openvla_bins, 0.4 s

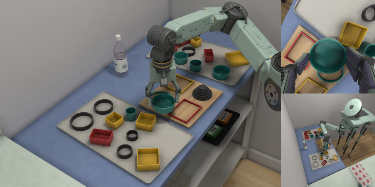R 80 20 1244, 6 78 62, -100 5 4, 81. Base. Camera 883, -6 -78 -62

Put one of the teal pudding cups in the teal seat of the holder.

123 100 176 128 128 128 153 128 128 128
